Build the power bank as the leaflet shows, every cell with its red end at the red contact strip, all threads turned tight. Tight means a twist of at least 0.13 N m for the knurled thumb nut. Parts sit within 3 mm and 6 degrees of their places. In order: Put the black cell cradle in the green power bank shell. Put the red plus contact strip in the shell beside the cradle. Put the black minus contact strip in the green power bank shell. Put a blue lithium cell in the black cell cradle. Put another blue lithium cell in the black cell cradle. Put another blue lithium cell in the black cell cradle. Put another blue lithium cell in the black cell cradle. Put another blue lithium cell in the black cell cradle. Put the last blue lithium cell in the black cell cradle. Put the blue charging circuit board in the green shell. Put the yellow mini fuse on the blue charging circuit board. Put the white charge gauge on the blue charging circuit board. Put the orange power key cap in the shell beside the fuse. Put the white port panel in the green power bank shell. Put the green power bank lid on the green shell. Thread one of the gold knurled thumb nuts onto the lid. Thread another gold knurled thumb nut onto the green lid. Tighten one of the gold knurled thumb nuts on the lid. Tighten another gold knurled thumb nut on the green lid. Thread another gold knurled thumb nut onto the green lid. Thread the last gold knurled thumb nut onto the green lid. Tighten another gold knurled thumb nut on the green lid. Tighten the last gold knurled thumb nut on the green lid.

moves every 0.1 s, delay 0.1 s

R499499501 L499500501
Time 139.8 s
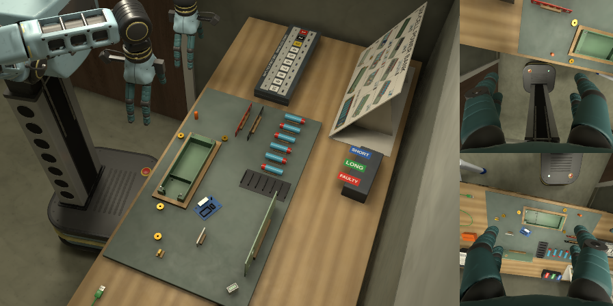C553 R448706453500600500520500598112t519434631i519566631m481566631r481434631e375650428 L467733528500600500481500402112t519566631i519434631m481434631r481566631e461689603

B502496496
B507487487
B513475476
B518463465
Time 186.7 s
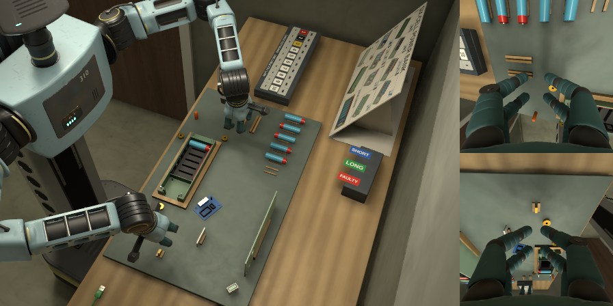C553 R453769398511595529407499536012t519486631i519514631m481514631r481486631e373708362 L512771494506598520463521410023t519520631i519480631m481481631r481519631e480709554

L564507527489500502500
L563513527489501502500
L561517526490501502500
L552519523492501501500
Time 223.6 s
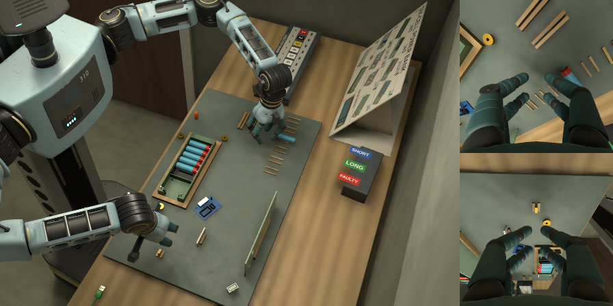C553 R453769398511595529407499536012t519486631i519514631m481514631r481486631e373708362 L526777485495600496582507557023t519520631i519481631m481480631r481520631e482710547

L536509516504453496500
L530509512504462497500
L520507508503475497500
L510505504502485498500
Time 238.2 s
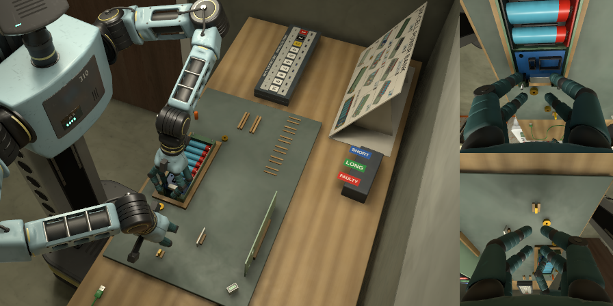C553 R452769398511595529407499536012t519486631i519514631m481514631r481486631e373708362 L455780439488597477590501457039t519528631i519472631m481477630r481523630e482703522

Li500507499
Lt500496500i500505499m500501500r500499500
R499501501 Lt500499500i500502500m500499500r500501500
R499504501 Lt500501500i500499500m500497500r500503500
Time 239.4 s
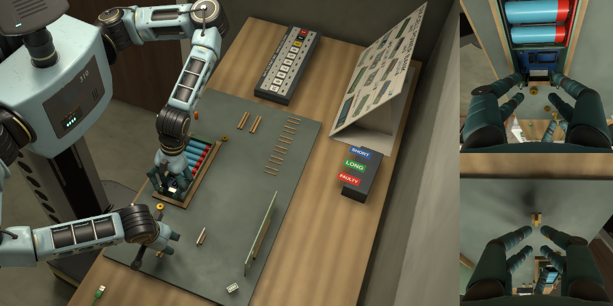C553 R453780398511595529407499537012t519486631i519514631m481514631r481486631e374712361 L455780439488597477590501457046t519532631i519470630m481472630r481528630e482703522

L499492501i500492501
L499482502i500492501
L502469506500500499500i500497500m500498500r500503500
L506461513501500499500i500503500m500497501
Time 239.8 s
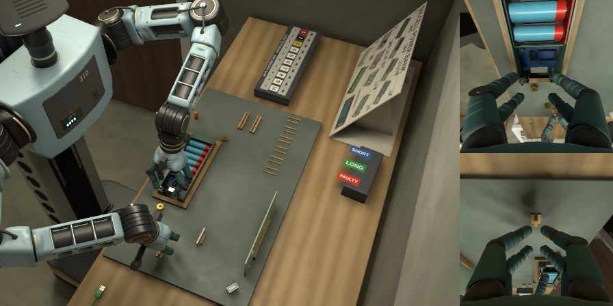C553 R452780398511595529407499537012t519486631i519514631m481514631r481486631e374712361 L455774440488597477590501457053t519532631i519463631m481471630r481529630e481701524

L514467524503500499500m500497501r500503501
L522477536504500498500
L530489548506500497500e497496543
L534495557507500497500i500501500m500499500r500501500e495500549
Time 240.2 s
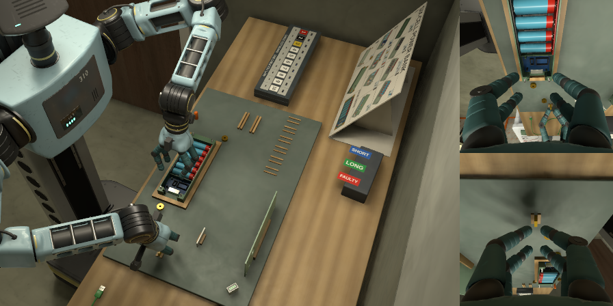C553 R452780398511595529407499537012t519486631i519514631m481514631r481486631e374712361 L462765451491598480590500457049t519532631i519467631m481469631r481532631e481698536

L537499561507500497500e492504552
L538499563507500497500
L538500563508500497500
L537500563508500496500
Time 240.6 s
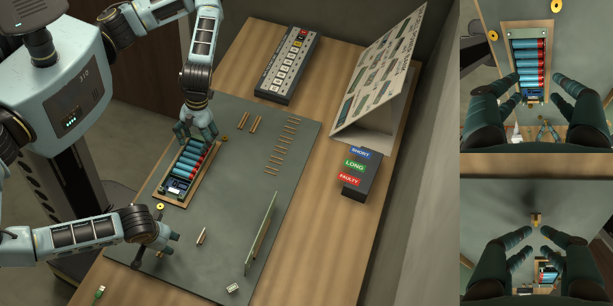C553 R452780398511595529407499537012t519486631i519514631m481514631r481486631e374712361 L476764473494599488591500458049t519532631i519467631m481468631r481532631e477700555

L537500562508500496500
L536500560508500496500
L531500552507500497500
L525500543506499498500
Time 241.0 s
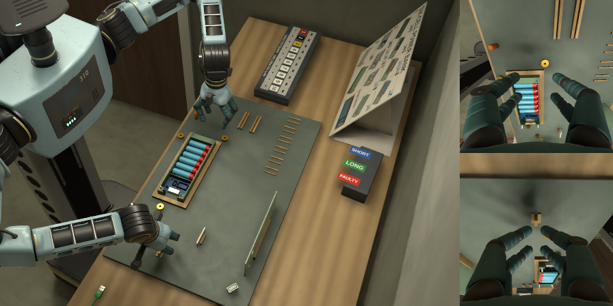C553 R452780398511595529407499537012t519486631i519514631m481514631r481486631e374712361 L489765494498600495590500457049t519532631i519467631m481468631r481532631e470706570

L517500529505500498500
L510500517
hold
L501500503
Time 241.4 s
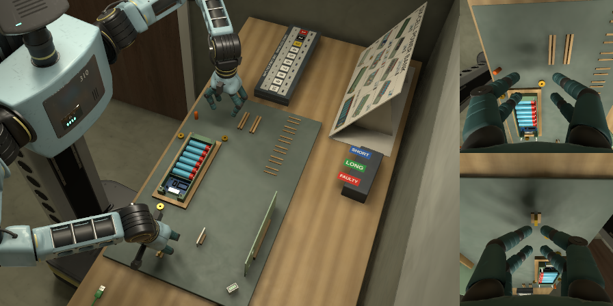C553 R452780398511595529407499537012t519486631i519514631m481514631r481486631e374712361 L494765501500600499591500457049t519532631i519467631m481468631r481532631e468708574

Le501496497
hold
hold
hold
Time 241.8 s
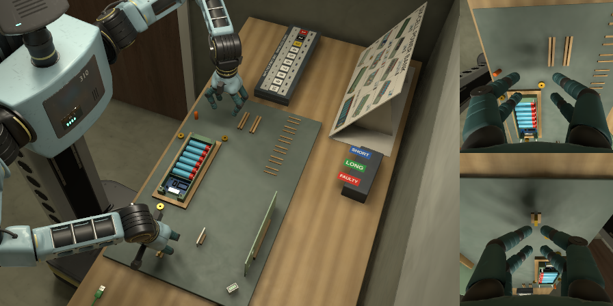C553 R452780398511595529407499537012t519486631i519514631m481514631r481486631e374712361 L494765502500600500590500457049t519532631i519467631m481468631r481532631e468707574

hold
hold
hold
R499499499 L498499500
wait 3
R499505500499500499500
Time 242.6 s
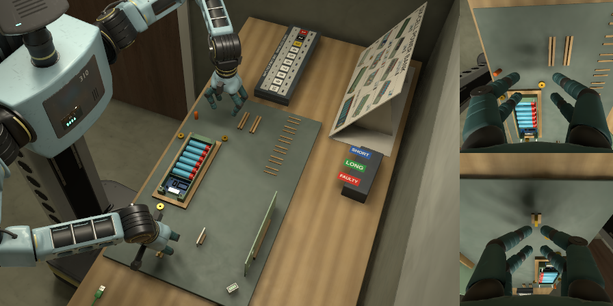C553 R452780398511595529407499537012t519486631i519514631m481514631r481486631e374712361 L494765502500600500590500457049t519532631i519467631m481468631r481532631e468707574

R498510500
R498512500
R499510500
R499506500
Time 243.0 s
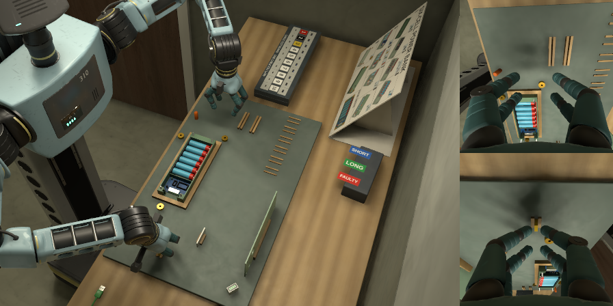C553 R452784398511595529407500537012t519486631i519514631m481514631r481486631e374713361 L494765502500600500590500457049t519532631i519467631m481468631r481532631e468707574

hold
hold
hold
Rt500505500i500494500m500495500r500505500
hold
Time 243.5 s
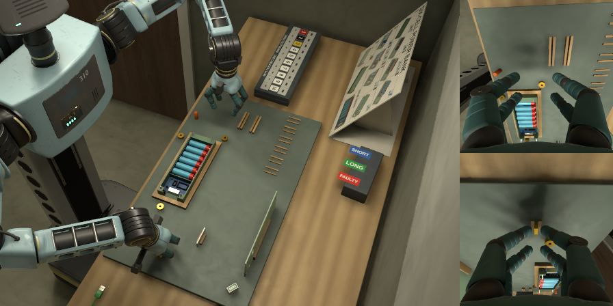C553 R452784398512595528407500537010t519487631i519513631m481513631r481487631e374713361 L494765502500600500590500457049t519532631i519467631m481468631r481532631e468707574

Rt500505500i500494500m500495500r500505500
Rt500505500i500494500m500495500r500505500
R499495501t500501500i500499500m500495500r500505500
R499488501t500503499i500495498m500497499r500503499
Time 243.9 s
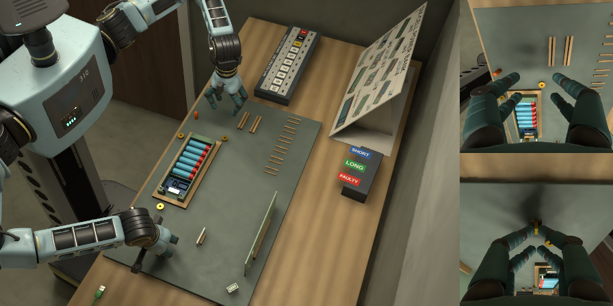C553 R452784398512595528407500537002t519491632i519509633m481507631r481493631e374713361 L494765502500600500590500457049t519532631i519467631m481468631r481532631e468707574

R500478506t500506497i500490495m500494497r500506497
R501468514t500509496i500485493m500489494r500511494
R502468528t500509496i500485493m500489494r500511494
R504477542
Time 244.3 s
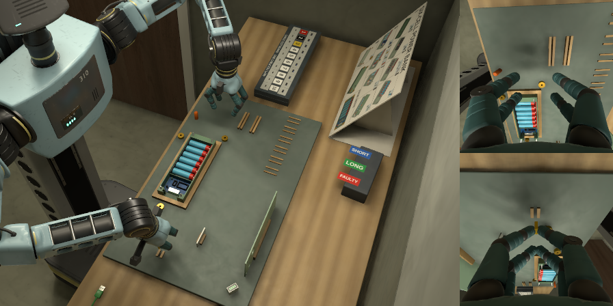C553 R453773404512595528407501537000t519492631i519508632m481506630r481494630e375710362 L494765502500600500590500457049t519532631i519467631m481468631r481532631e468707574

R505489553500501500500e526488510
R507495561i500486493
R507498566
R506499568
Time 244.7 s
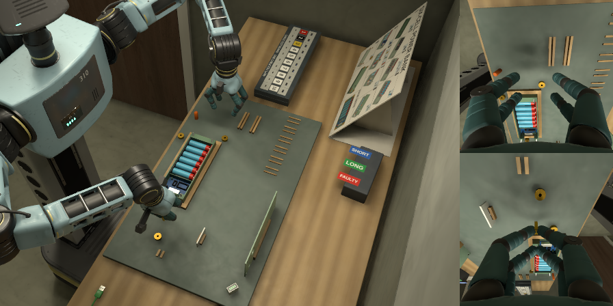C553 R456772423512595528408500538000t519492631i519508631m481506630r481494630e386706366 L494765502500600500590500457049t519532631i519467631m481468631r481532631e468707574

R506500566
R506501562
R505506553501501500500
R504514541e528500523
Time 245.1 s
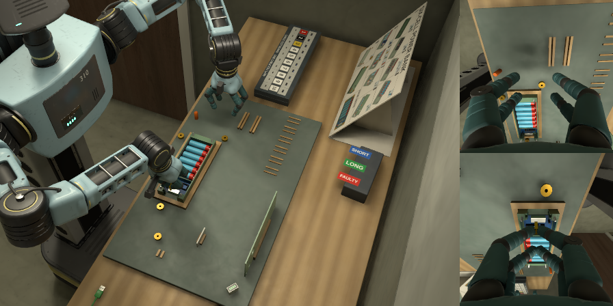C553 R458772445512595527408500538000t519492631i519508631m481506630r481494630e400704375 L494765502500600500590500457049t519532631i519467631m481468631r481532631e468707574

R502520527
R500521514 L499499499
R499516505
hold
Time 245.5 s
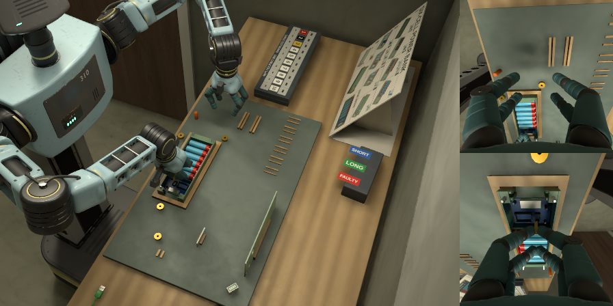C553 R459779452511595528408500539000t519492631i519508631m481506630r481494630e406706380 L494765502500600500590500457049t519532631i519467631m481468631r481532631e468707574

hold
hold
hold
R498501499499500500500
R497502498497500501500
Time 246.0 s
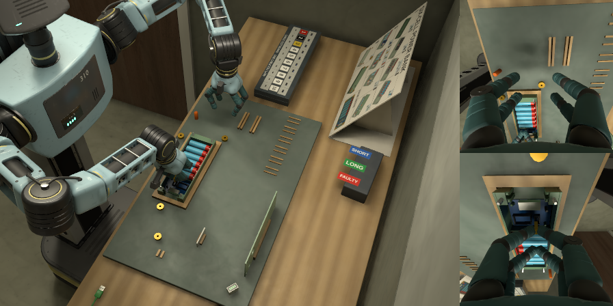C553 R459780452512595527408500539000t519492631i519508631m481506630r481494630e406706380 L494765502500600500590500457049t519532631i519467631m481468631r481532631e468707574

R497504498497500502500
R498505499
R498506500499500501500
R498506500
